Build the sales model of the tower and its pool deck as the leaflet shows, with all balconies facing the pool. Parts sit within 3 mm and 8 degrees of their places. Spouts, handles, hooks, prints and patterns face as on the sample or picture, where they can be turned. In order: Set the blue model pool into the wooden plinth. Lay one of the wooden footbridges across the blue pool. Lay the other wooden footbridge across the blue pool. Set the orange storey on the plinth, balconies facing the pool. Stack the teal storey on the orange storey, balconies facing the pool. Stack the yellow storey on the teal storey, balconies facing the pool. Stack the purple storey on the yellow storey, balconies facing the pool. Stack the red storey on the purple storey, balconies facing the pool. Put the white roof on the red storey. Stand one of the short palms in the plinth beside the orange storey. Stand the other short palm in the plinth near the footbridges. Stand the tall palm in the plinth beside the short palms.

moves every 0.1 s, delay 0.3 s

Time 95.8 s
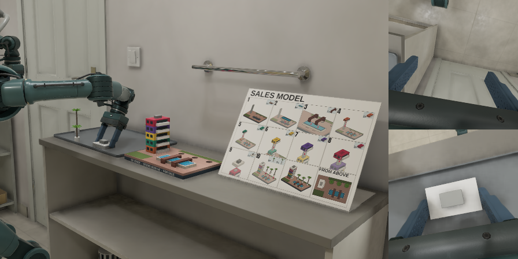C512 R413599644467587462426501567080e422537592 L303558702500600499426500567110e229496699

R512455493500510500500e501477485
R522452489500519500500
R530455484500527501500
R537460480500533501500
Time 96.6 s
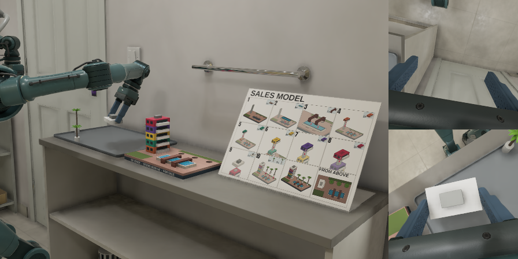C512 R428569636453587482464500593080e424525576 L303558702500600499426500567110e229496699

R546485478500537499500e499496480
R546489478499537499500e499495484
R545492479499537500500e499496488
R538497482500531500500
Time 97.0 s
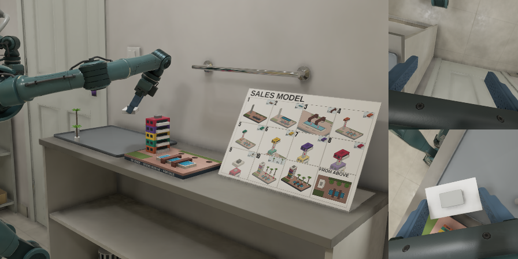C512 R447560627450586509519501598080e424524567 L303558702500600499426500567110e229496699

R530500487500523499500
R519503491500514499500
R511504496500508500500
R504504498500504500500
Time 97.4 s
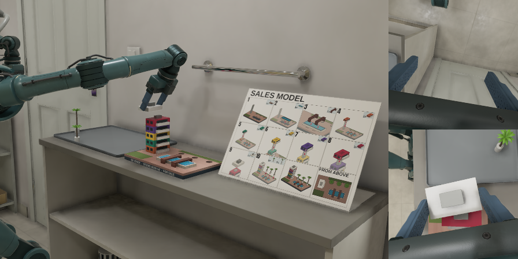C512 R464557618460587531563501578080e423523562 L303558702500600499426500567110e229496699

R501502500
hold
hold
hold
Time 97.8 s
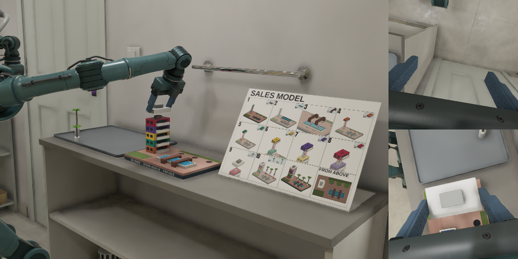C512 R468559617464587535571501570080e423524562 L303558702500600499426500567110e229496699

R500501500
R499504500
R499506500
R500505500
R501504500
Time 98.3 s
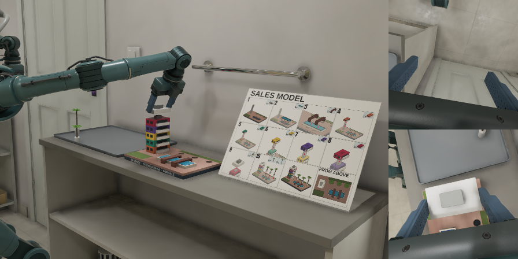C512 R468559617464587535571501570080e424524561 L303558702500600499426500567110e229496699

R500505500
R500506500
R500506500
R500506500
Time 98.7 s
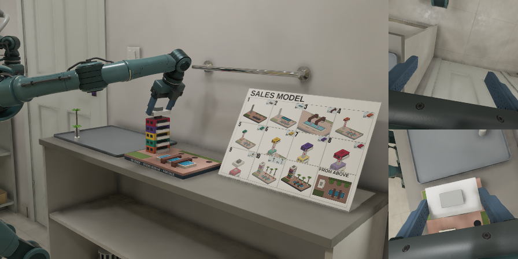C512 R468561617464587535571501570080e424525561 L303558702500600499426500567110e229496699

R500504500
hold
hold
R500500500500500500510
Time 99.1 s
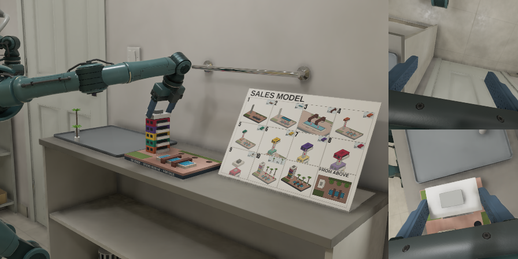C512 R468564617464587535571501571080e424526560 L303558702500600499426500567110e229496699

R500500500500500500509
hold
hold
hold
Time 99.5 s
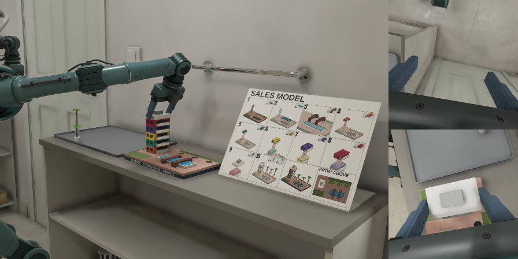C512 R468564617464587535571501571089e424526560 L303558702500600499426500567110e229496699

hold
R500488500
R498478504500503501500
R492478518503513502500
R487487534506524504500
R484498544509531505500
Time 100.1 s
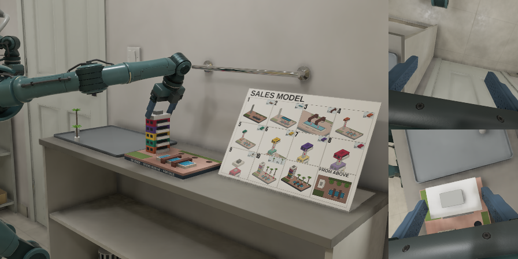C512 R468561617464587535571501570089e424524561 L303558702500600499426500567110e229496699

R482508549511535505500
R482515550512537504500
R483520549513537503500e495507478
R486523543512532501500
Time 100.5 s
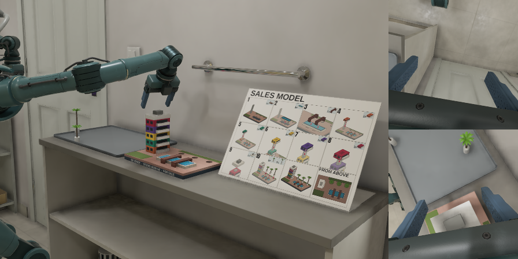C512 R464557629473582550588500547089e423525553 L303558702500600499426500567110e229496699

R488524536510528499500
R489525531509525499500
R490526527508520499500
R492529522507517499500
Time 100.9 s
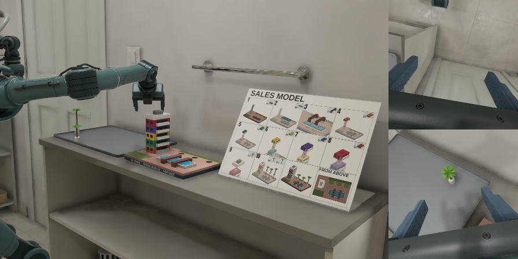C512 R457566651505570571600500493089e421528545 L303558702500600499426500567110e229496699

R493529519505515498500
R494530515504512499500e506515516
R496530511504509499500
R499524505
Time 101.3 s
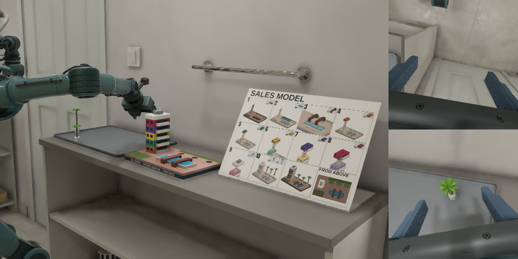C512 R453577661528563573594500465089e422528551 L303558702500600499426500567110e229496699

R500515502501502499500
R501507501
R500504500500501500500
hold
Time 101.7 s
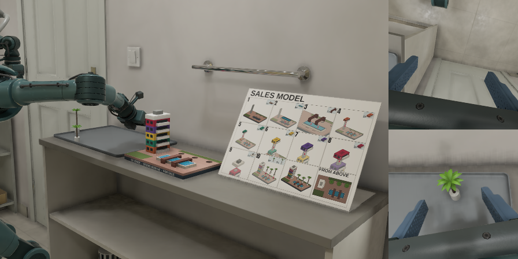C512 R451588665536559572589500455089e424534554 L303558702500600499426500567110e229496699

hold
hold
R502502503500500500460
R503504505500500500460
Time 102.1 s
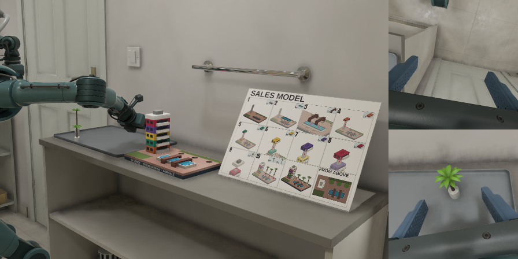C512 R451590665537559572589500454089e424536555 L303558702500600499426500567110e229496699

R503505507500500500460
R504505507500500500462
R504507509
R504508509
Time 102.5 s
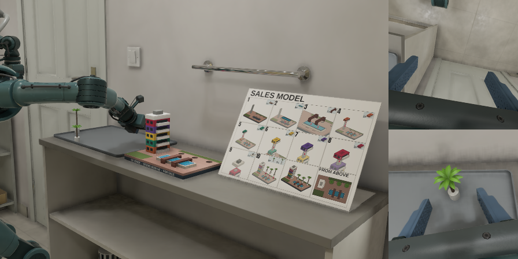C512 R452591667537559572589500454065e424536557 L303558702500600499426500567110e229496699

R505508509
R505507509
R504506508
R503504507
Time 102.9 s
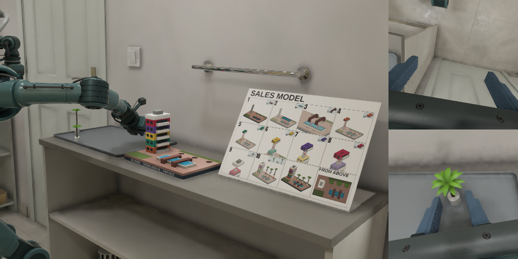C512 R454594671537559572589500454036e425538561 L303558702500600499426500567110e229496699

hold
R500501501
hold
hold
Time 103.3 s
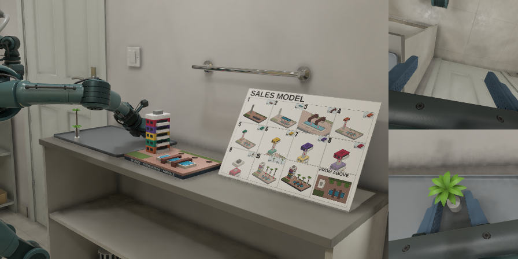C512 R455596674537559572589500454036e425538564 L303558702500600499426500567110e229496699

R500500500500500500477
hold
hold
hold
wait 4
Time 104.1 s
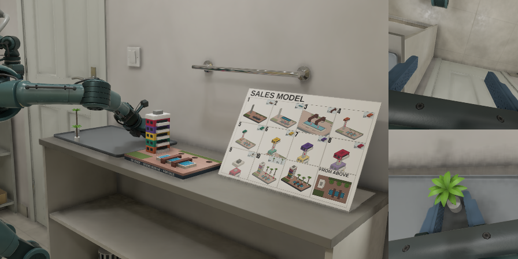C512 R455596674537559572589500454022e425539564 L303558702500600499426500567110e229496699

hold
R500500500500500500490
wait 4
R500488500e499489498
R500475499e499482497 Le500500500
R501459498
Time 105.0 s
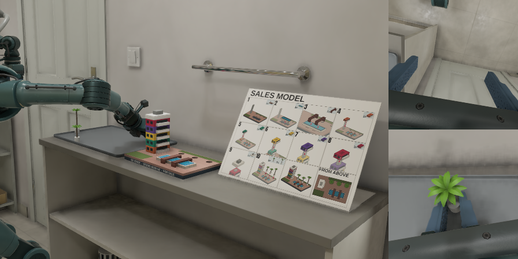C512 R455596674537559572589500454019e425539564 L303558702500600499426500567110e229496699

R504449495
R506443489500499500500
R509440484500498500500e493476479
R513441477500497500500
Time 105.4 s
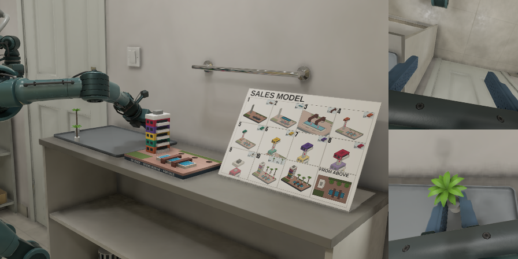C512 R456581673537559572589500454019e425530561 L303558702500600500426500567110e229496699

R517445471500497500500
R521453463500496500500
R524460457500496500500
R528471451500495500500
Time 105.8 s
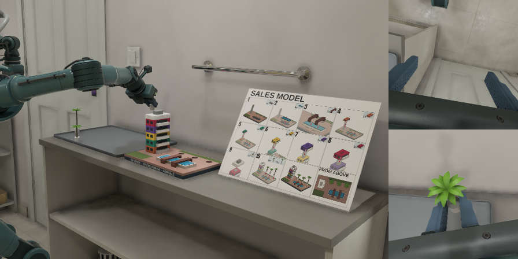C512 R461556663535559573590500457019e422523551 L303558702500600499426500567110e229496699

R530483448499495500500
R531497445499495500500
R530510447500495500500
R529524449500495500500
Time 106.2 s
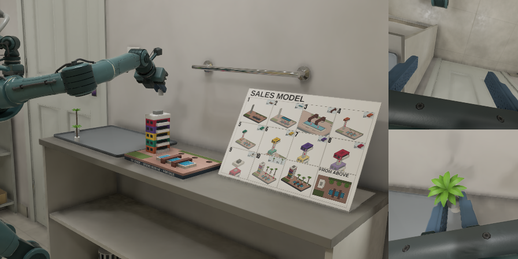C512 R471544646530559575593500463019e419525542 L303558702500600499426500567110e229496699

R526536455500495499500
R522546463500496499500e494512488
R517553470499497500500e497509493
R512559478499498500500e499509497
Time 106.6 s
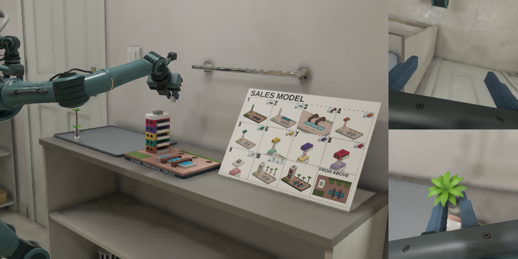C512 R484552622524559577596500470019e416533531 L303558702500600499426500567110e229496699

R508561485
R505553492
R502540497
R501525499
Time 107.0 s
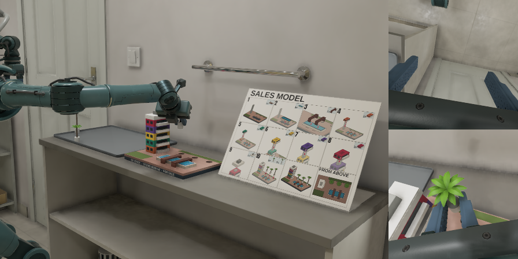C512 R489573612521559578596500474019e415536529 L303558702500600500426500567110e229496699

R500514500
R500507500
hold
R500501500
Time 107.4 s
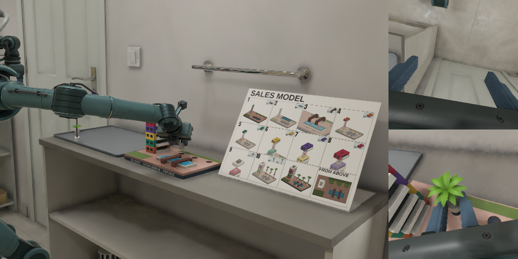C512 R491588611521559578596500474019e416540531 L303558702500600499426500567110e229496699

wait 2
R500501500
R500503501
R500505501
R500506501
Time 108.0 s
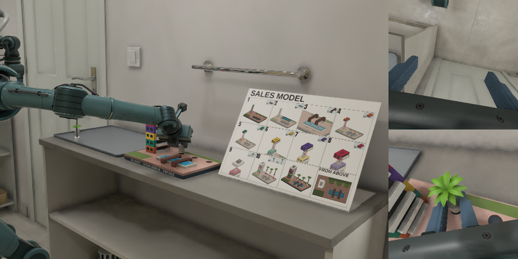C512 R490589611521559578596500474019e416540531 L303558702500600499426500567110e229496699

R500505500
R500505500
R500505500
R500506500
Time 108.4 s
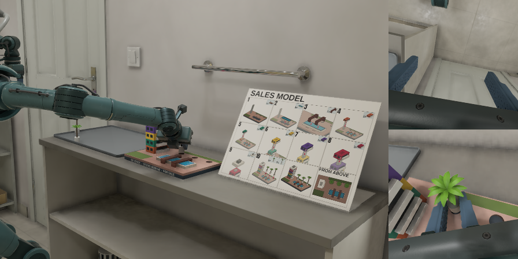C512 R490591611521560578596500474019e416540532 L303558702500600499426500567110e229496699

R500506500
hold
hold
R499502500500500500510
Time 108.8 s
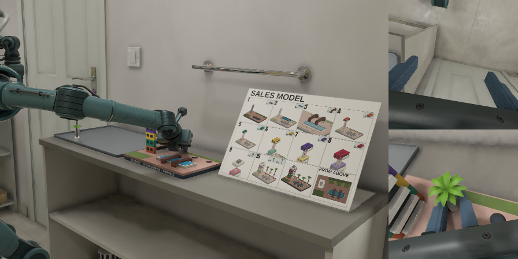C512 R491594611521559578596500474019e416541532 L303558702500600499426500567110e229496699

hold
R500501500
hold
hold
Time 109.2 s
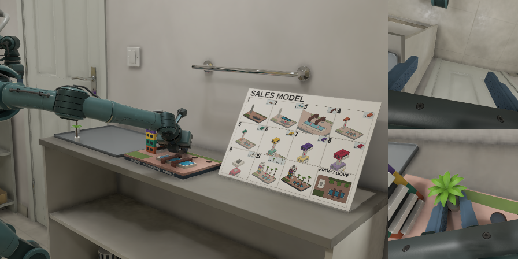C512 R490594611522559578596500473019e416541532 L303558702500600499426500567110e229496699

hold
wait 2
R497493491500500500507
R493485481
R481479473500498500500
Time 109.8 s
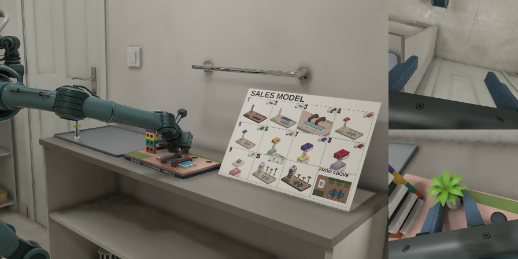C512 R490594611521559578596500473029e416541532 L303558702500600499426500567110e229496699

R468479472500496500500
R453481479500492500500
R442484489500488500500e469507468
R436488501500484500500e473508474
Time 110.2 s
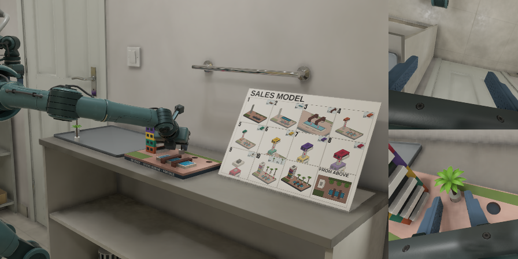C512 R485588603520559578597500475036e409541520 L303558702500600499426500567110e229496699

R433492509500482501500e479508482
R433495516500480501500e485506488
R434497521500480500500
R436500525500479500500
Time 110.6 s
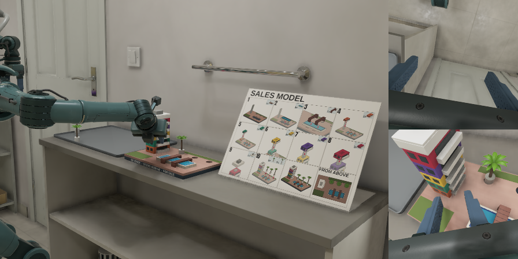C512 R461582600506559580600500493036e397544509 L303558702500600499426500567110e229496699

R436501528500479501500
R439503530500479501500
R441504532500479501500
R443504534500479501500
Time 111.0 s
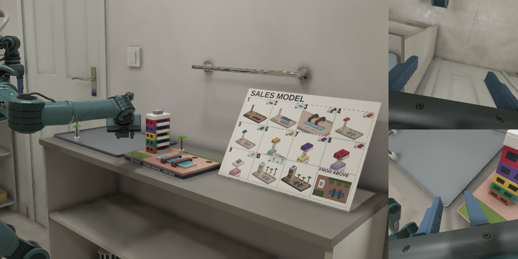C512 R433581609483559579598499521036e396544508 L303558702500600499426500567110e229496699

R445505536500480500500
R449507539500480500500
R453508542500480500500
R459510547500480501500e537492563
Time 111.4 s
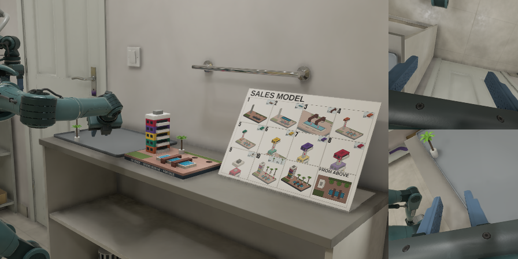C512 R408582622460559570587500550036e405541516 L303558702500600499426500567110e229496699

R468511549501482501500e532492567
R482510544501487500500
R496508536500492500500
R504505523500496500500
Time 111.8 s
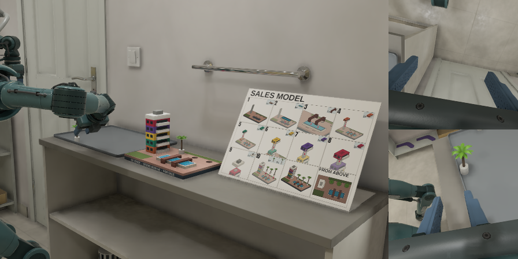C512 R390586641441559555569501573036e420538541 L303558702500600500426500567110e229496699

R506504512
R504501505
R502500502
hold
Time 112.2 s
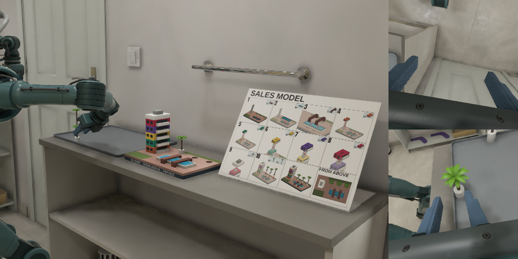C512 R387589654435559548560501580036e424538555 L303558702500600499426500567110e229496699

hold
hold
R495505504
R490510509
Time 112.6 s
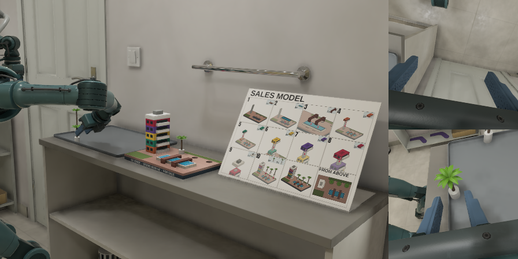C512 R388590655435559548560501580036e424538556 L303558702500600499426500567110e229496699

R486513511
R486512511
R488510508
R492507506
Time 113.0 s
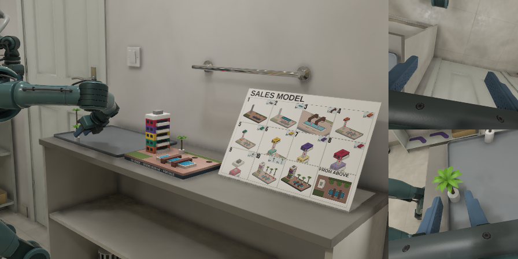C512 R386592657435559548560501580036e425539558 L303558702500600499426500567110e229496699

R496504503
R499501501
hold
hold
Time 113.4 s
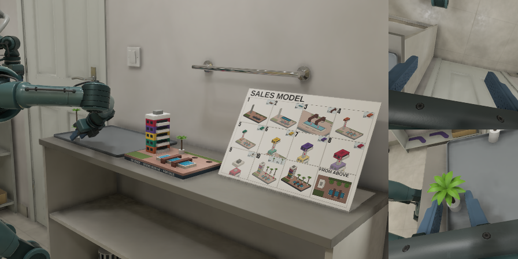C512 R381596661435559548560500580036e425541563 L303558702500600499426500567110e229496699

R500500500500500500477
hold
hold
hold
hold
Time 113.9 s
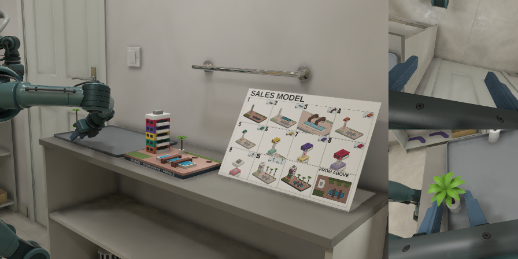C512 R381596661436559548560500580026e425541563 L303558702500600499426500567110e229496699

hold
hold
R500500500500500500490
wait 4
R500488500
R500475499
R503461499500501500500
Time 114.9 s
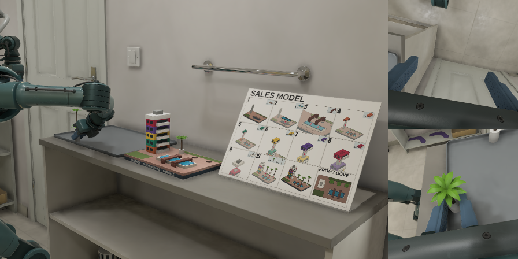C512 R381596661436559548560500580019e425541563 L303558702500600499426500567110e229496699

R506453497500502500500e498480487
R513446494500505500500e496477481
R520445490500507500500e494479476
R529449486500510500500
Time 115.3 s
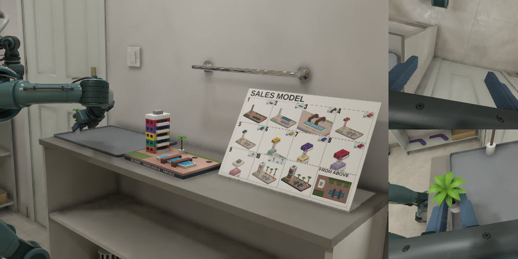C512 R382581660436559549562500579019e425535560 L303558702500600499426500567110e229496699

R536454483500513500500
R543460480500516500500
R548465478500517500500
R551471476500518500500
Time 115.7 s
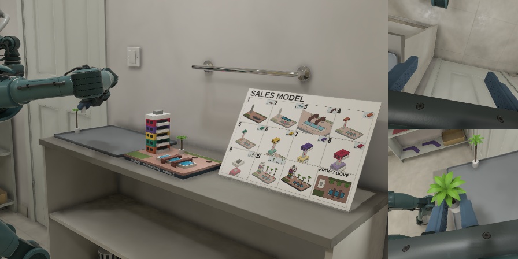C512 R394560654444559558572500569019e422528548 L303558702500600499426500567110e229496699

R552477475500519500500
R555482473500520500500
R557488472500521500500
R558492472500521500500
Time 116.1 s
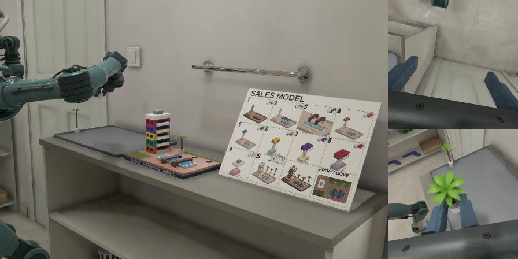C512 R415547644462559571588500547019e417530535 L303558702500600499426500567110e229496699

R558496472500521500500
R559500471500521500500
R558504471500521500500
R557508471500521500500
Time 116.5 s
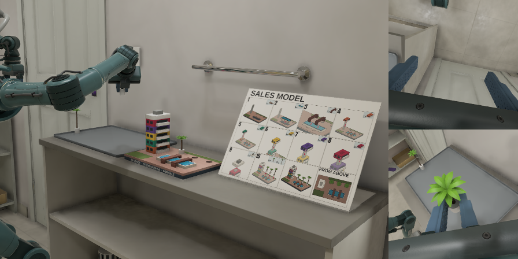C512 R439543632484559579598501519019e413534527 L303558702500600499426500567110e229496699

R558512471500521499500
R556517471499520499500
R555521471499520500500
R553527472500519500500
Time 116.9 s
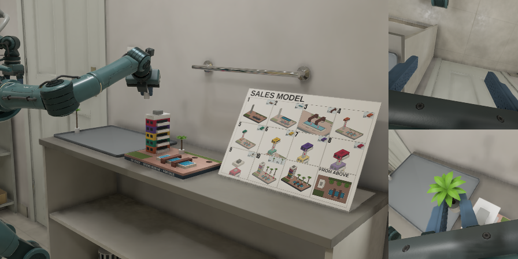C512 R464546620509559580599501488019e411537523 L303558702500600499426500567110e229496699

R549532473500518500500
R545538475500517500500
R541544478500515499500e502500504
R533549483500512499500e504500505
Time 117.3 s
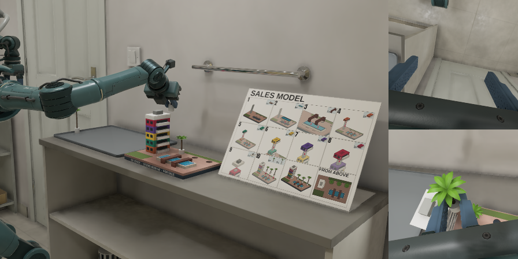C512 R484555609528559576594501465019e410538523 L303558702500600499426500567110e229496699

R526553486500510500500e505500508 Le500499500
R516548491500507500500
R509536496
R503524499499501500500
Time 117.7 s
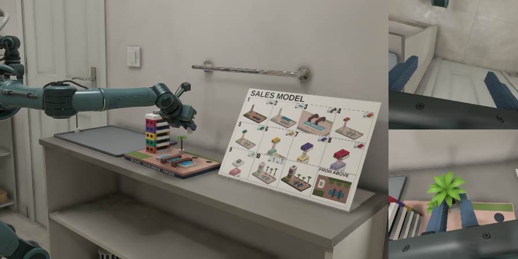C512 R500577600543559568584501445019e412538525 L303558702500600499426500567110e229495699

R501514500
R500507500
R500503500
hold
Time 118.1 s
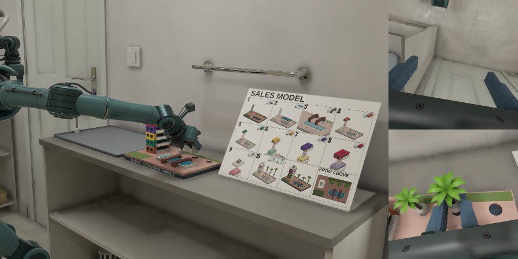C512 R503588598546560566582500443019e414539527 L303558702500600499426500567110e229495699

hold
hold
R500502501
R500504501
R500505500
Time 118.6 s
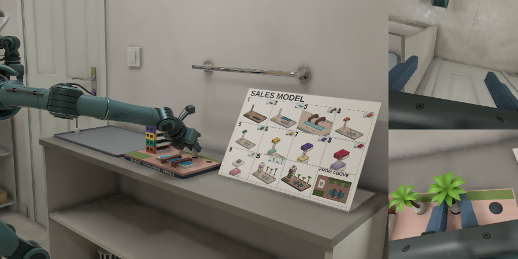C512 R503589598546560566582500443019e414539527 L303558702500600499426500567110e229495699

R500505500
R500505500
R500505500
R500506500
